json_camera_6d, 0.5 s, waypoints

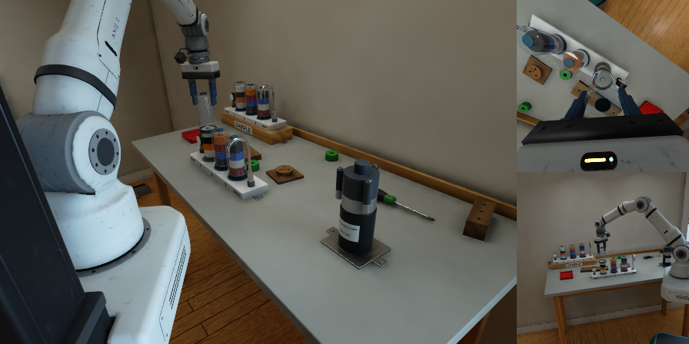R -175 -230 1040, 6 90 43, -93 -11 35, 57. Base. Camera 465, -6 -90 -44
{"arm": {"position": [-0.175, -0.230, 1.040], "rotation": [-0.364, 0.420, -0.831, -0.930, -0.111, 0.351], "gripper": 0.057}, "base": [0.000, 0.000, 0.000]}

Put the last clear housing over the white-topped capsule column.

{"arm": {"position": [-0.170, -0.167, 1.071], "rotation": [-0.364, 0.420, -0.831, -0.930, -0.111, 0.351], "gripper": 0.052}, "base": [0.000, 0.000, 0.000]}
